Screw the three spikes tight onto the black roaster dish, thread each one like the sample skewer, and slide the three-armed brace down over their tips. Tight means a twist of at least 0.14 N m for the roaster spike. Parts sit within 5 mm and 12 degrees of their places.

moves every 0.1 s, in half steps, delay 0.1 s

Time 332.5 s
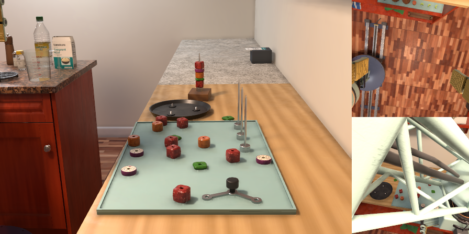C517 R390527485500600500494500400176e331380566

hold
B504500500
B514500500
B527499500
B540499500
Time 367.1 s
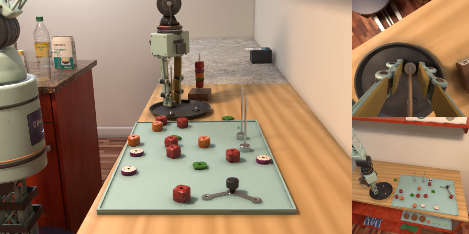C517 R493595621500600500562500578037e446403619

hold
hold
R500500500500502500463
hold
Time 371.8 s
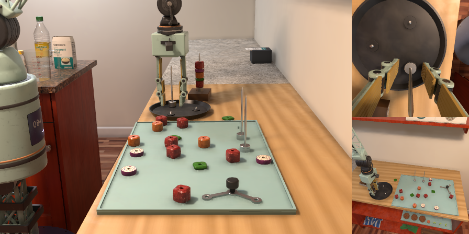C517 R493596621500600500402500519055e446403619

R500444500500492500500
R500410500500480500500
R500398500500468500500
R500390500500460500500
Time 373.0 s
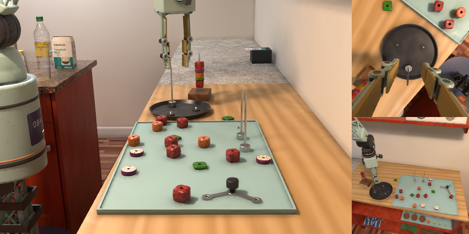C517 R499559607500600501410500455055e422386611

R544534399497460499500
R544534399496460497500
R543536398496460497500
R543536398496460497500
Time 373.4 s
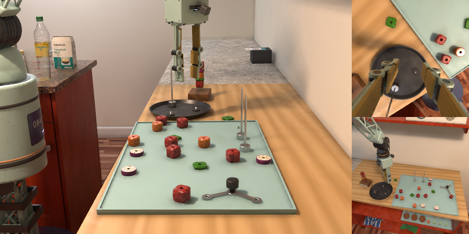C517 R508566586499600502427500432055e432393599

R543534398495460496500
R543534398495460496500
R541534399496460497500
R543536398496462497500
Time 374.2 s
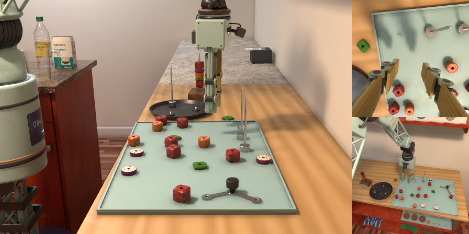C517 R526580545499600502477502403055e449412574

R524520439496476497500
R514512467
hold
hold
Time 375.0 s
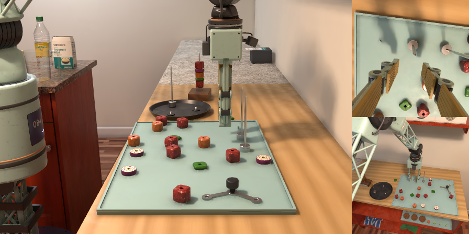C517 R531584532500600500494500400055e453419566

R544520497
R557536497
R555542498
R538546498
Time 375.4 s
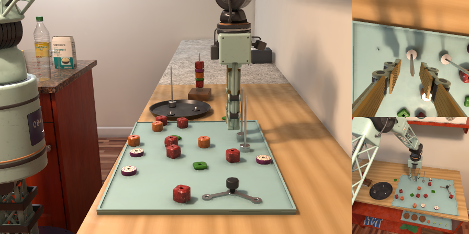C517 R539588531500600500495500400046e458425566

R520540499
R506524499
hold
R498500501
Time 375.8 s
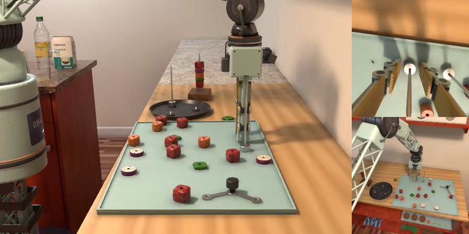C517 R544596531499600500495500400046e464432565

R498498501500500500460
R500500500500500500460
R500500500500500500460
R500500500500500500460
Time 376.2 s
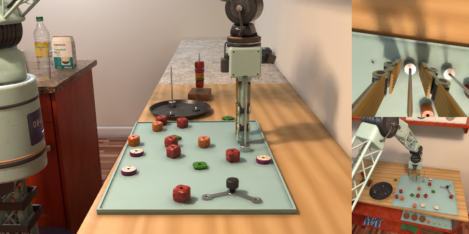C517 R544596531500600500495500400042e463432565

R500500500500500500471
hold
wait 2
R498480501500496500500
R496460505500490500500
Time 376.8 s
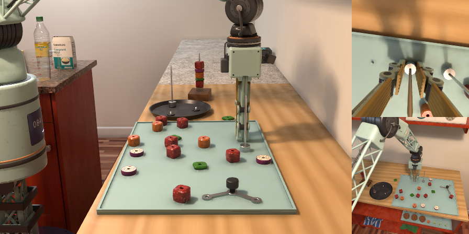C517 R544596531500600500495500400027e463432565

R482454526500480500500
R466468547500470500500
R452484567498466501500
R445494575499464503500
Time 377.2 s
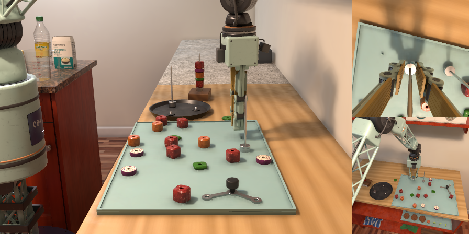C517 R540589536501600500508500400027e459425569

R443502580502464504500
R443502580502464504500
R443500580502464504500
R443502580502462504500
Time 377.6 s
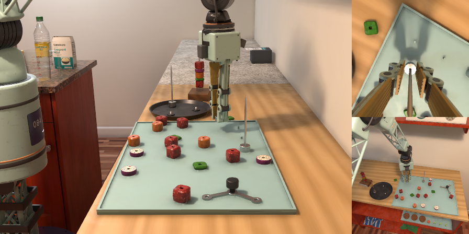C517 R528589552501600499534498406027e453415578

R444502578502464504500
R442502579505464504500
R443502580505464504500
R442502579502464504500
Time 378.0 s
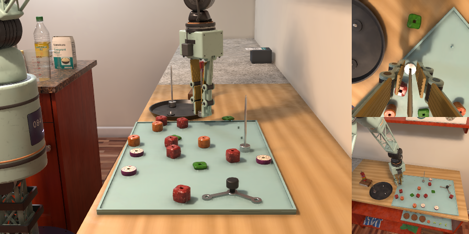C517 R516589569501600499558498418027e449408587

R443504580502464504500
R443502580502464504500
R444502578504464503500
R445502575504464503500
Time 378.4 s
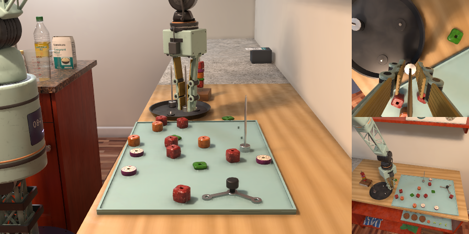C517 R504590585501600498577498437027e445403597

R454500563504470503500
R468502547504480503500
R484500525504490503500
hold
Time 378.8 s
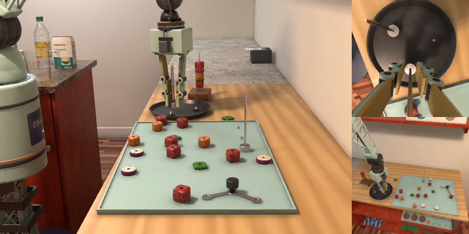C517 R495590599501600499589499455027e442400605

hold
hold
R494506485500500500500
R489512474
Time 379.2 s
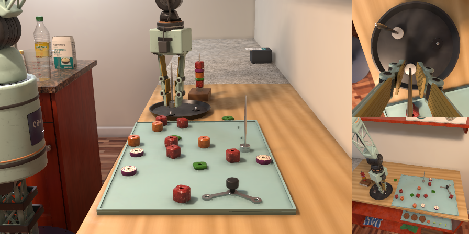C517 R494590600500600500590500456027e442400605

R490516478
R497514490
R499516498
R500516500
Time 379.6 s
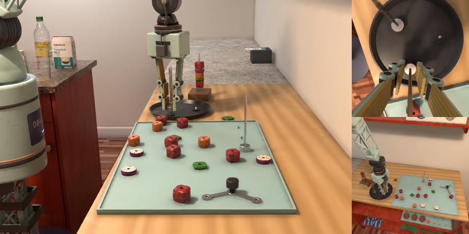C517 R493593596500600501590500456027e443401602

R500510500
hold
hold
R500502500500534500500
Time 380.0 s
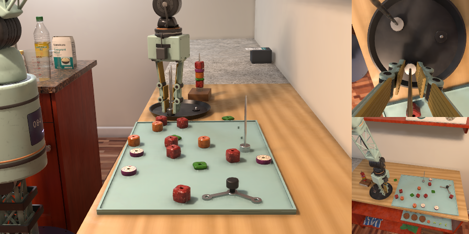C517 R493595596500600500590500456027e445403602

R502502499500568500500
R502502499500584500500
R502502499498584501500
R502502499500584500500
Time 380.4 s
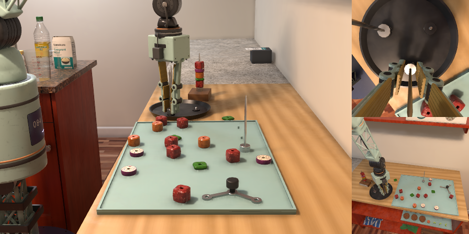C517 R493595596500600500567500425027e445403602

R502502499500584500500
R502502499499584498500
R502502499500584500500
R500502500500584500500
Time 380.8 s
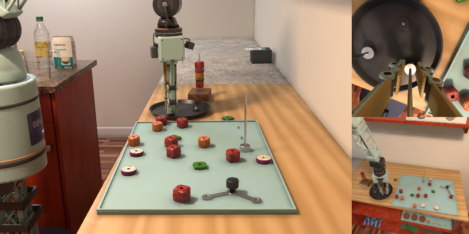C517 R493595596500600500512500401027e445403602

R499502498499584498500
R500502500499584498500
R500502500500584500500
R500502500501584502500
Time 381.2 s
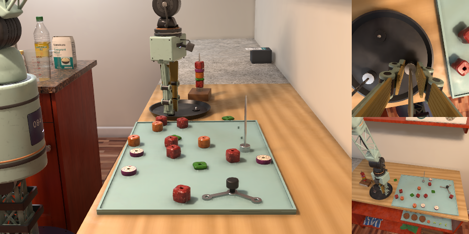C517 R493595595501600499453500412027e445402602

R499502498500584500500
R499502498499584498500
R500502500500582500500
R500502500502582499500
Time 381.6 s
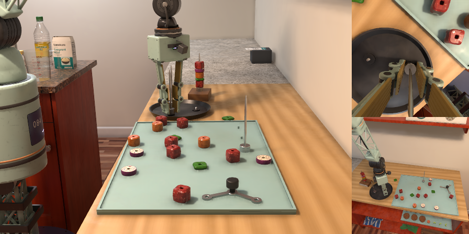C517 R492595595500600499411500455027e445403602

R500502500502584499500
R500502500500584500500
R500502500500584500500
R500502500500584500500
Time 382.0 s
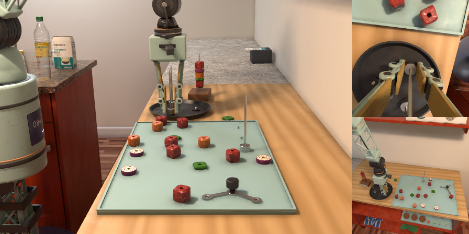C517 R492595595500600500401500514027e445403602

R500502500500584500500
R500502500500582500500
R500502500500582500500
R500500500500584500500
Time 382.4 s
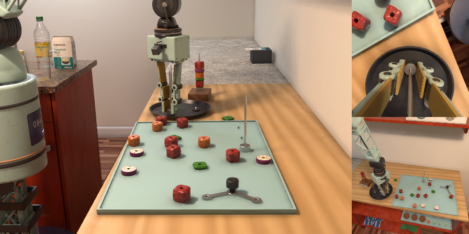C517 R492595595500600500427500569027e445403602

R500502500500584500500
R500502500499584498500
R500502500500564500510
R500502500500532500500
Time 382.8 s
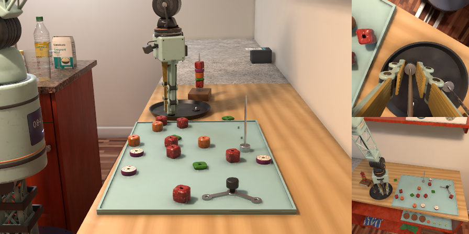C517 R492595596500600500480500598027e445403602

hold
hold
R500498500500480500500
R500500500500448500500
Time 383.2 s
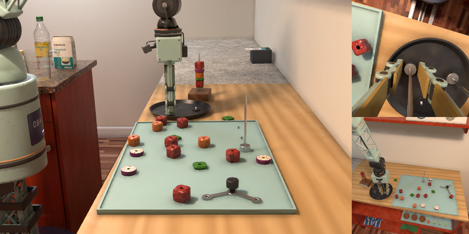C517 R492596596500600500494500600037e445403602

R500500500500424500500
R500500500500416500500
R500500500500414500500
R500500500500414500500
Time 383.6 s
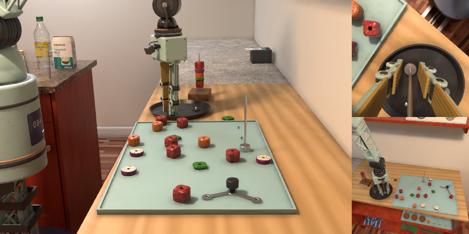C517 R492595596500600500449500586037e445403602

R500500500500416500500
R500500500500416500500
R500500500500416500500
R500500500500416500500
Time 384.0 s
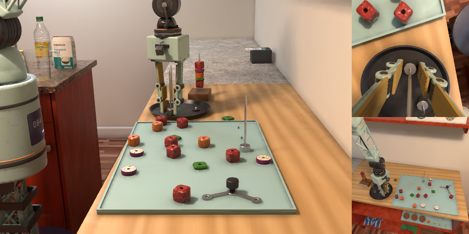C517 R492595596500600500408500540037e445403602

R500500500501416502500
R500500500501416502500
R500500500500416500500
R500498500500416500500
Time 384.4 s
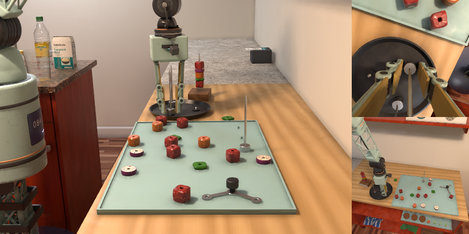C517 R492595596500600500402500479037e445403602

R500498500500416500500
R502500499500416500500
R500502500500416500500
R500500500500414500500
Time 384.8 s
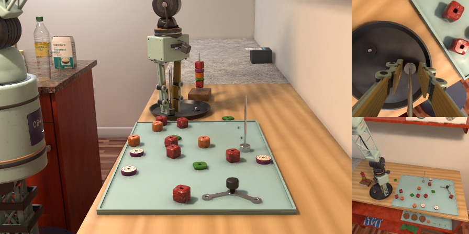C517 R492595596500600500432500426037e445403602

R500500500500414500500
R500500500500416500500
R500500500500416500500
R500500500500416500500
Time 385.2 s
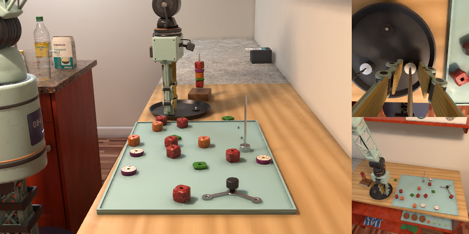C517 R492595596500600500488500401037e445403602

R500500500500416500500
R500500500500416500500
R500500500500416500500
R500500500500416500500
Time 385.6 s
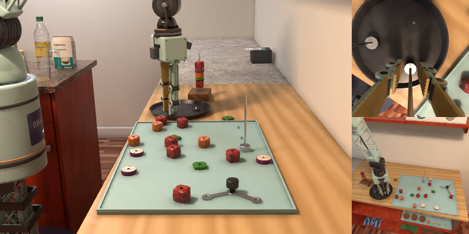C517 R492595596500600500548500412037e445403602

R500500500500416500500
R500500500500416500500
R500498500500416500500
R500500500500416500500
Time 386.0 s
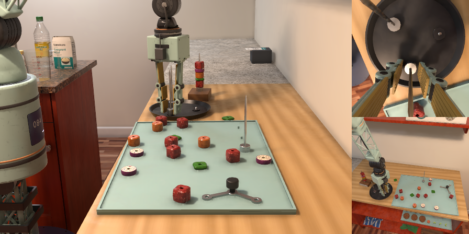C517 R492595596500600500590500457037e445403602

R500500500500416500500
R500500500500416500500
R502500499500414500500
R500500500500414500500
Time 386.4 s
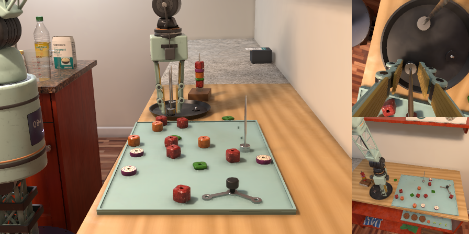C517 R492595596500600500599500517037e445403602

R500500500500416500500
R500500500500416500500
R500500500500424500500
R500500500500454500500
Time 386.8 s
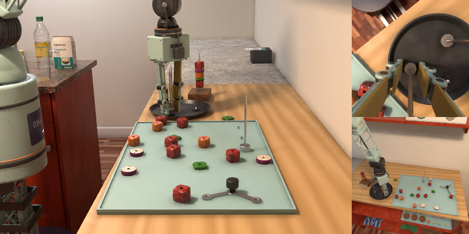C517 R492595596500600500570500572037e445403602

R500500500500484500500
hold
R500500500500502500463
hold
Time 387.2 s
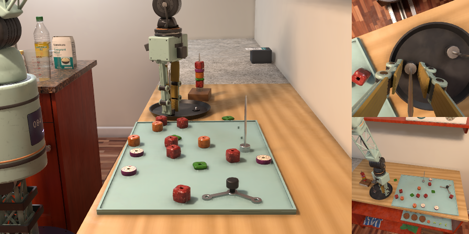C517 R492595596500600500553500585037e445403602

hold
hold
hold
hold
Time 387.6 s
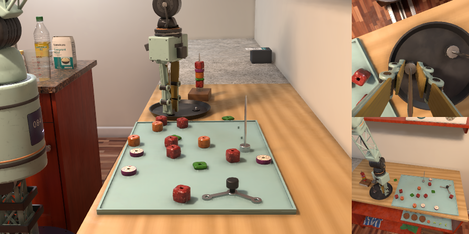C517 R492595596500600500554500584027e445403602

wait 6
R500500500500534500500
R500500500500568500500
R500500500500584500500
R500500500500586500500
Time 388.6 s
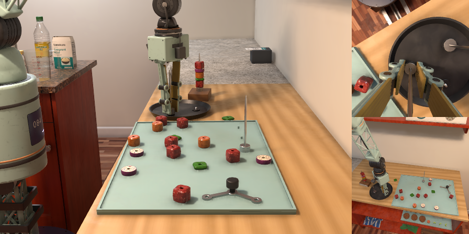C517 R492595596500600500572500569027e445403602

R500500500500584500500
R500500500500584500500
R500500500500584500500
R500500500500584500500
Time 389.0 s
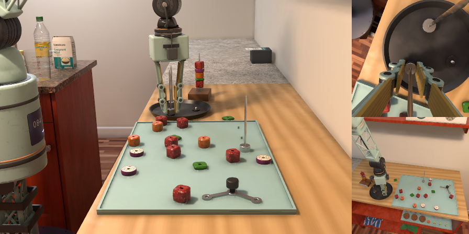C517 R492595596500600500599500514027e445403602

R500500500500584500500
R500500500500586500500
R500500500500586500500
R500500500500584500500
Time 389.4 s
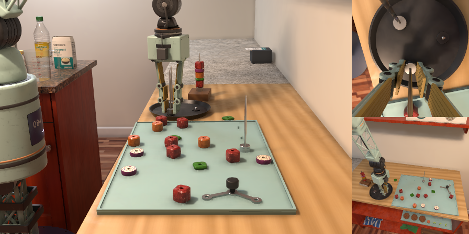C517 R492595596500600500589500454027e445403602

R500500500500584500500
R500500500500584500500
R500500500500584500500
R500500500500584500500
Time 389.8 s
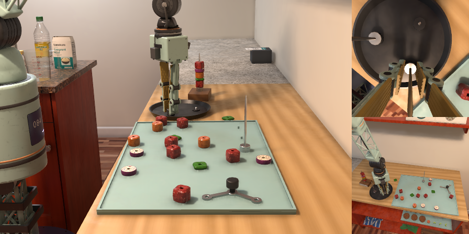C517 R492595596500600500545500411027e445403602

R500500500500586500500
R500500500500586500500
R500500500500584500500
R500500500500584500500
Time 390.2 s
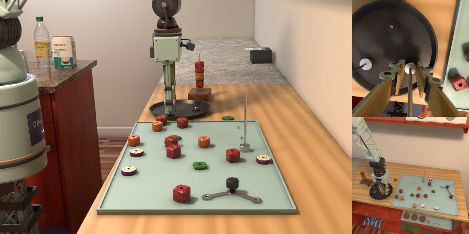C517 R492595596500600500484500401027e445403602

R500500500500584500500
R500500500500584500500
R500500500500584500500
R500500500500584500500
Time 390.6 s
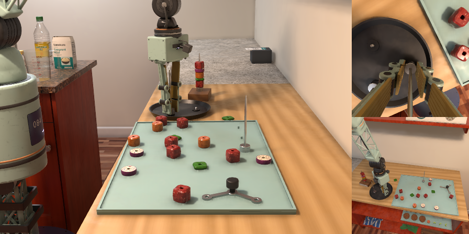C517 R492595596500600500430500428027e445403602

R500500500500586500500
R500500500500586500500
R500500500500584500500
R500500500500584500500
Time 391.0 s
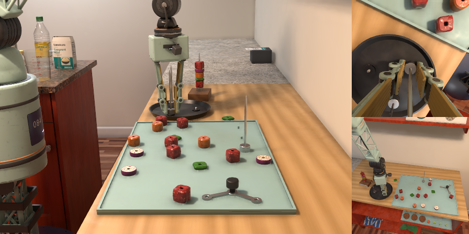C517 R492595596500600500401500483027e445403602

R500500500500584500500
R500500500500584500500
R500500500500584500500
R500500500500584500500
